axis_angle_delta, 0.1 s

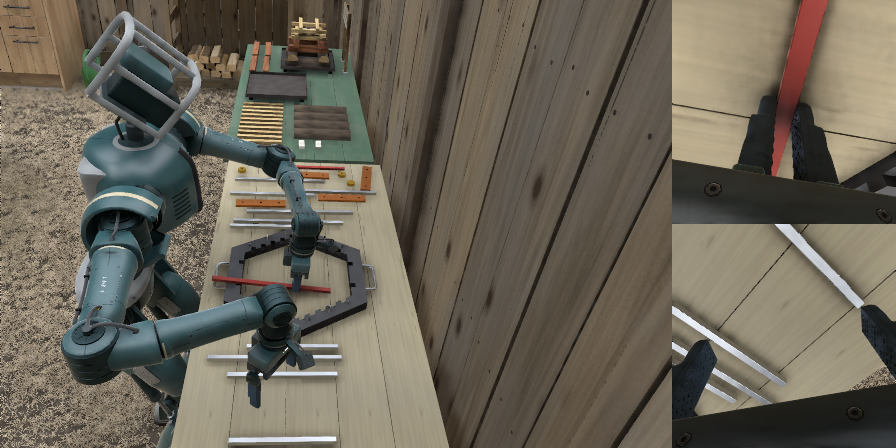R 365 -444 141, -1 0 -100, -56 -83 1, 110. L 408 -38 24, -9 0 -100, -1 -100 0, 14. Base. Camera 391 -1133 1037, 8 80 -59, 100 -5 7

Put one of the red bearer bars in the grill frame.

right position: 0.0 0.0 0.0
left position: 0.0 0.0 0.1; rotation: -0.16 -0.99 0.02 0.8; gripper: 0.0
base: 0.0 0.0 0.0
